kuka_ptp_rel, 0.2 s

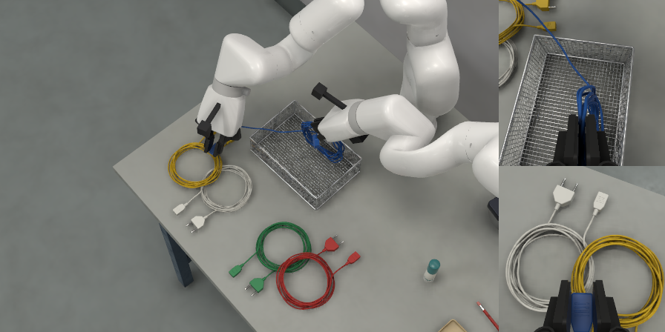R joints -21 9 -2 130 59 35 -105, 553 -474 126, 48 31 -82, 55 -83 0, 17. L joints 86 38 -18 93 11 11 -2, 317 -367 170, 31 -56 -77, -91 -40 -7, 5. Camera 889 448 1880, -19 -42 -89, -87 49 -4

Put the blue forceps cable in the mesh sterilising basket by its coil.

R: GRIP(0.1)
L: PTP_REL {A1 -5.97, A2 2.15, A3 6.33, A4 -0.85, A5 2.79, A6 -2.24, A7 -3.41}
L: GRIP(0.3)
